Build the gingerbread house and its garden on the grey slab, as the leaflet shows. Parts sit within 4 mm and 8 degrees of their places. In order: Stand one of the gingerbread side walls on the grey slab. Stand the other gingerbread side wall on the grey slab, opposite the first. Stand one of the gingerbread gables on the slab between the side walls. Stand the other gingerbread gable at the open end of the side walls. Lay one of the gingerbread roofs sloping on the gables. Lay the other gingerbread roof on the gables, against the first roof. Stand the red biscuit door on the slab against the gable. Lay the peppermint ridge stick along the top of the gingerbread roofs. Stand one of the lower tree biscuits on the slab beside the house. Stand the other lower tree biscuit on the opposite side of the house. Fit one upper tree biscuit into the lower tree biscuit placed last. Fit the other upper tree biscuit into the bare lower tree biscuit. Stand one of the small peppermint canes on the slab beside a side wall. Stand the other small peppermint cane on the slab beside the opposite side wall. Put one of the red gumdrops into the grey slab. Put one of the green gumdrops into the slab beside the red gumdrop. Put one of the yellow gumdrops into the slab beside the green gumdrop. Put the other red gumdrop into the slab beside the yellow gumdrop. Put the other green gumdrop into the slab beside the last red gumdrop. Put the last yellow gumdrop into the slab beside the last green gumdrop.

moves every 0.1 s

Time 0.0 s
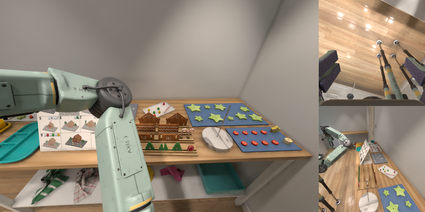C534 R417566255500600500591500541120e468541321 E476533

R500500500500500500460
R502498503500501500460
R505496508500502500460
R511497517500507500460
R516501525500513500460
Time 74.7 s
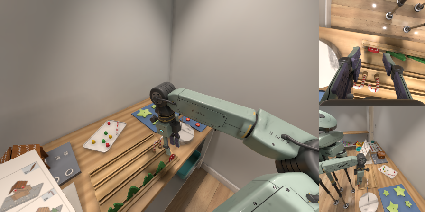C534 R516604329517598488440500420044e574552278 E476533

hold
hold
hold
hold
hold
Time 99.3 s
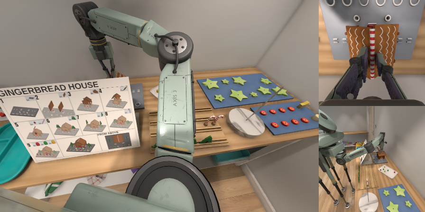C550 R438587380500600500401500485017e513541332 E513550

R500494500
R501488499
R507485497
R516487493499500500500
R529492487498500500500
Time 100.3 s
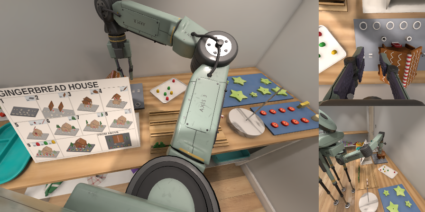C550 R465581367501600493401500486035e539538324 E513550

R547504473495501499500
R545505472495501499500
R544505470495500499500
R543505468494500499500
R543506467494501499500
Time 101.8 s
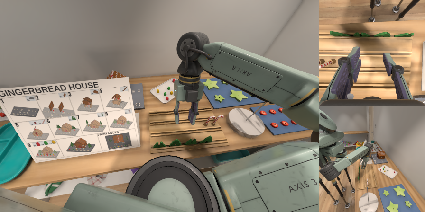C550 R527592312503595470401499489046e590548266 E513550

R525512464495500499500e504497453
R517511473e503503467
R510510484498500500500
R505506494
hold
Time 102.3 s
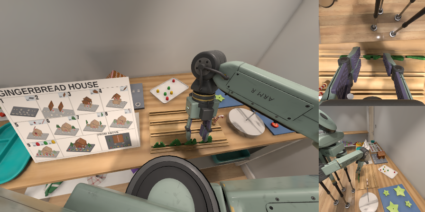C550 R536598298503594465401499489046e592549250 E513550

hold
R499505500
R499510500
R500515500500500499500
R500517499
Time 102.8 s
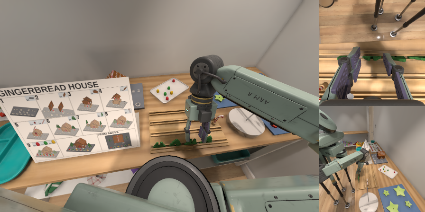C550 R536602298504593465401500489046e592550251 E513550

R500515499e500500499
R499512500500501500500e498494498
R500509500e497491497
R500507500500500500500e497492498
Re498495499
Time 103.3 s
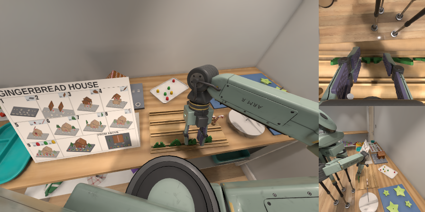C550 R536608298504593464400501490046e591548250 E513550

R500501500
hold
R500500500500500500484
hold
hold
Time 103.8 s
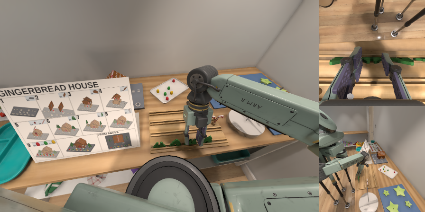C550 R536608298504593464401501490035e591548250 E513550

hold
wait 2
R500499500
R500493500
R499486501
R495484506
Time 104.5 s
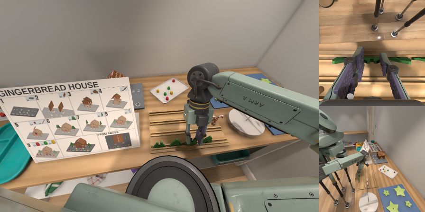C550 R536605298504593464401501490031e591546250 E513550

R489484514
R480487525
R472489534500499500500
R467492540
R465494542e486504562
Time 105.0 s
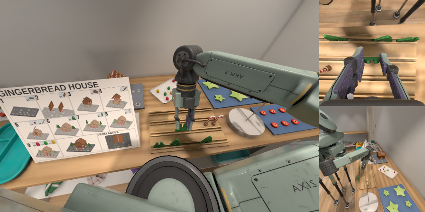C550 R526599310505593464401501489031e585539270 E513550

R465496542e484510560
R465498542500499501500
R465498542
R464498542501499500500
R465499542
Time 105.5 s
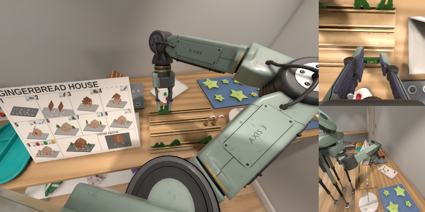C550 R507597332505593463401500488031e572540300 E513550

R466500542
R465501543501499500500
R466502543
R466502543
R467503542501499501500
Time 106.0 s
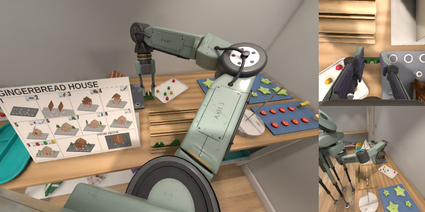C550 R486597357506593463401501486031e551543320 E513550

R466504541
R466505542e452506525
R468506540
R471508536502499500500
R480511526
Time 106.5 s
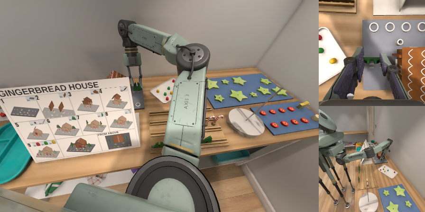C550 R470599377505593464401500485031e525549334 E513550

R489509515
R496506507
hold
hold
R501500501
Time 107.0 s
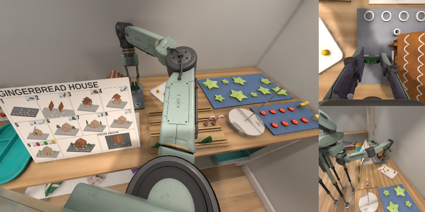C550 R465602382506593465401500485031e520551335 E513550

hold
hold
R500502500
R500504500500499500500
R500506500
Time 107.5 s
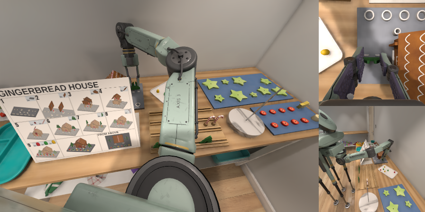C550 R465603383506593465401500484031e520552335 E513550

R500506500
R500506500
R500506500
R500505500
R501505500
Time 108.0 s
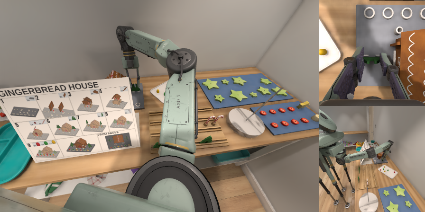C550 R465606383506593465401500484031e521553336 E513550

hold
hold
hold
R499501500500500500509
hold
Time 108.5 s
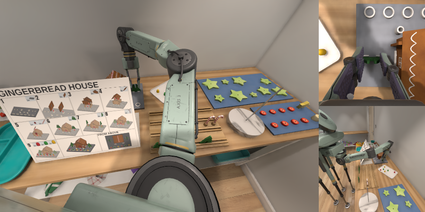C550 R465607383506593465401500484034e521553336 E513550

hold
hold
R500496501
R500490503
R500484504
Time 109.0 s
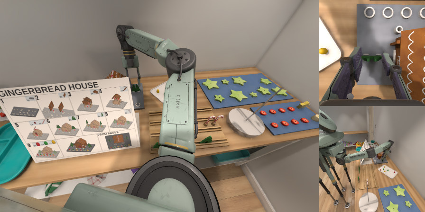C550 R465604383506593465401500484040e520553336 E513550

R502481503
R508482496
R517485485
R525489475499501500506
R531491466498501500500
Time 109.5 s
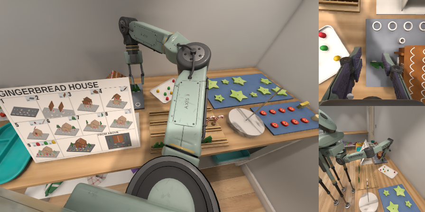C550 R472597378506593465401500484041e528547332 E513550

R534492460498501500500
R533494457498501500500
R530495457497501500500
R528496455
R526497453497501499500
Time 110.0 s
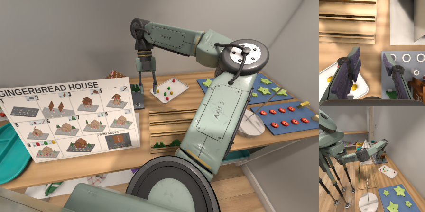C550 R490594353505592462401500486046e552540318 E513550

R522498452e534498472
R520499450497501500500e534506473
R518499448497501500500e532505471
R514499449497501500500
R511500448497501500500
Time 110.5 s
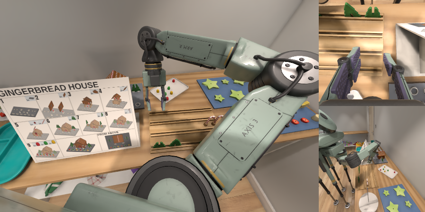C550 R499593326505591459401500487046e570540302 E513550

R509502447
R506503448497501500500e519501472
R504504449e520516481
R502506452497501500500e518519485
R502508462e513512486
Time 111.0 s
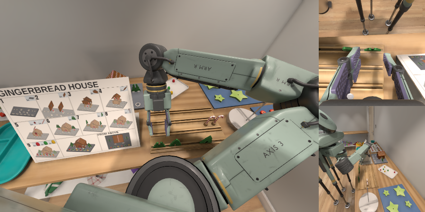C550 R502595300505590456401500489046e580543289 E513550

R500508475e508505490
R500506486
R500503495
hold
hold
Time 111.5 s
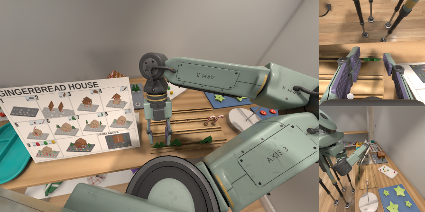C550 R502597295505590456401500489046e582545286 E513550

hold
R500505500499501500500
R500510500
R500514500
R500517500
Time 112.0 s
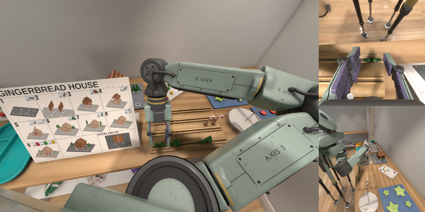C550 R502602295505589455401500490046e583546287 E513550

R500516499
R500513500500500500500
R500509500
R500507500
R500504500
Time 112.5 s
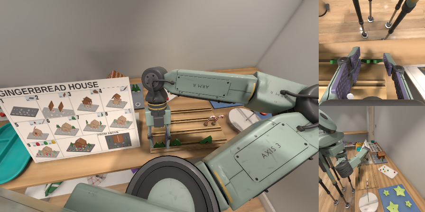C550 R502608295505589454401500490046e583549288 E513550

hold
hold
R500500500500500500483
hold
hold
hold
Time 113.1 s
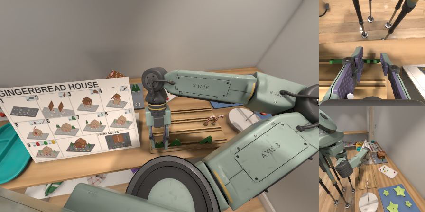C550 R502608295505589454401500490032e583549288 E513550

hold
hold
R500499500
R500493500
R501486501
R506482507
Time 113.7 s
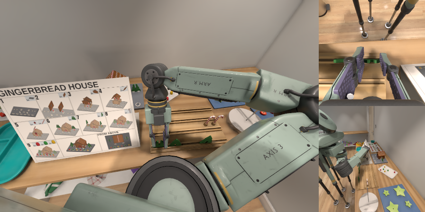C550 R503604295505589455401500490031e583548287 E513550

R512480515500499500500
R515476525501495503500
R514474533503490506500
R508476534504486507500
R502480532504484507500e493499514
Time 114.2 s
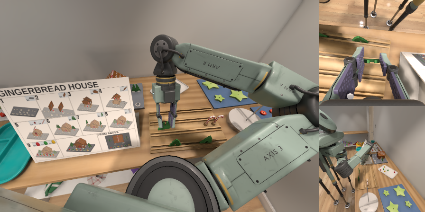C550 R509591310503591459404492474031e583549288 E513550

R497483530505483507500e490491512
R494484528505482507500e490495515
R491486526505482507500e490503520
R489489525505482507500e489496516
R487490523506482507500e488490512
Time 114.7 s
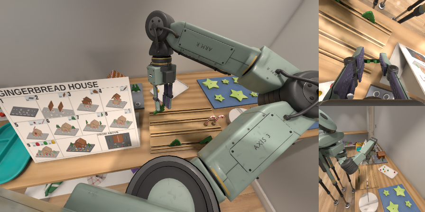C550 R504584324503595468419483443031e578547296 E513550

R486491521506483506500e489495514
R485492520505483506500
R483493521505482506500
R482495519506482505500e486501517
R480495518506482505500e485490511
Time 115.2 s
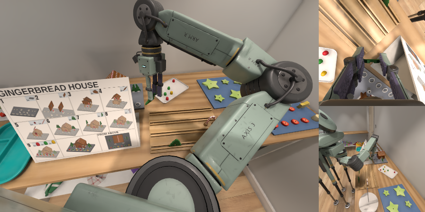C550 R495580335502598479444483419031e571547305 E513550

R480496517506482504500e485491511
R479497516505482504500e485498515
R478498516505482504500e485504518
R476499515506481504500
R475500513506482503500
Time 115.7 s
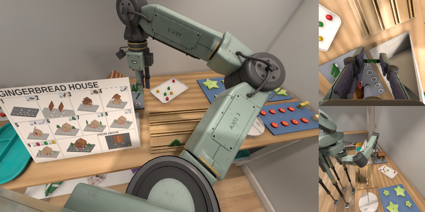C550 R483579344500599489476489403031e562546314 E513550

R474500512506482503500
R473501511506482502500
R472501511506481502500
R472502510506481502500
R471502509506481501500
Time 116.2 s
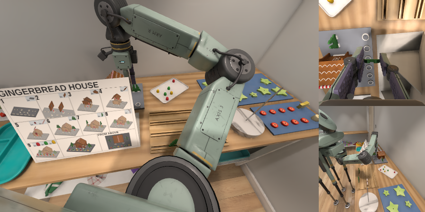C550 R470579349499600498508498400031e551548322 E513550

R471502508506482501500
R470503508506482501500
R470504508506481500500
R471504507506482500500
R470504507506482500500
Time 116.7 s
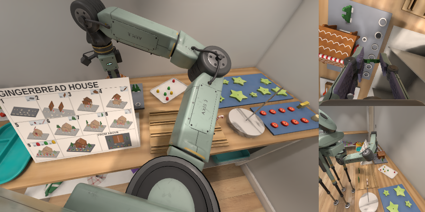C550 R452581354498600509544509411031e539548329 E513550

R469505507506481499500
R470505507506481498500
R471506506507482498500
R471506506507482498500
R471507506506482498500
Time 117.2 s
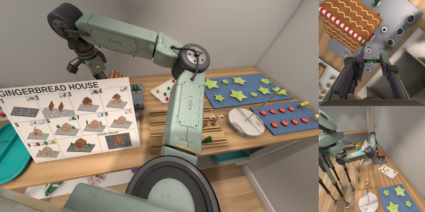C550 R436584357497598519572515433031e526549333 E513550

R471508507506482498500
R473509507507482497500
R474509507507482496500
R474509507507482496500
R475509508506482496500
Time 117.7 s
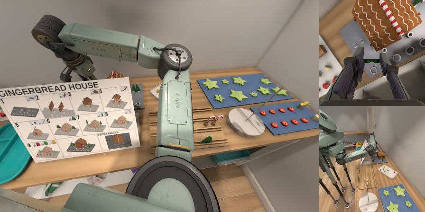C550 R422589361496596529591516463031e514549336 E513550

R477510509506482496500
R478510511507482495500
R480511512507483495500
R482511514507483494500e485511503
R486511514506484494500e488514504
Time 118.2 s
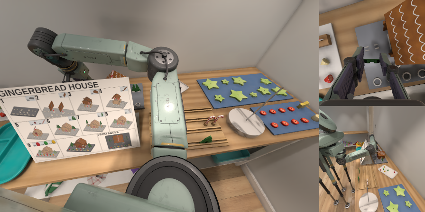C550 R411595367494592539600508496031e504552337 E513550

R491507509504490497500
hold
hold
hold
hold
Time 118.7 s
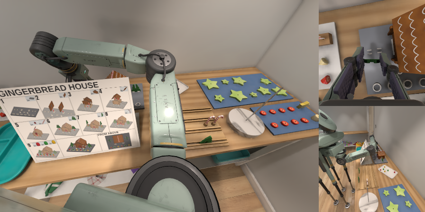C550 R409596369493591540600507501031e503554337 E513550

Re502488496
Re502476492
Re501472490
Re500472489
Re500477490
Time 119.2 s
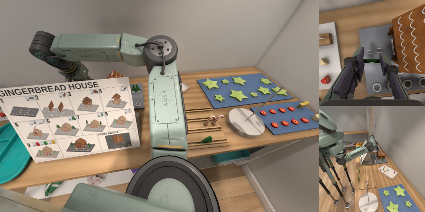C550 R409596369494591541600507501031e503543333 E513550

hold
hold
hold
R500502502501498499500
R500504505502496498500e500509504
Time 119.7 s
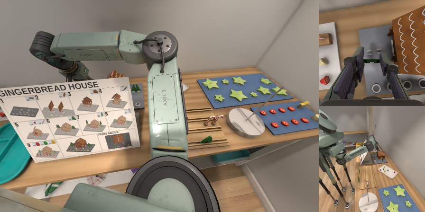C550 R409596369493591541600506503031e503540332 E513550

R501509509502493497500e501518508
R501513512503491496500e502523510
R501512511503492497500e502519508
R500509507503494498500e502514505
R500505503e501507502
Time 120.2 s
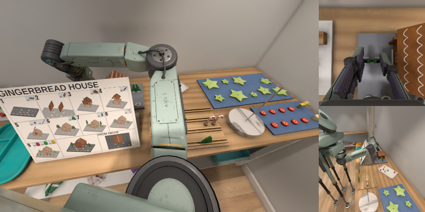C550 R410601374493589545599500516031e504550336 E513550

Re500503501
hold
hold
hold
R501502500
R501504500
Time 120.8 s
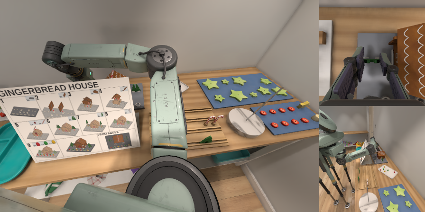C550 R410602374493589545599500516031e504551336 E513550

R500506500499501500500
R500506500
R500505500
R500505500
R500505500
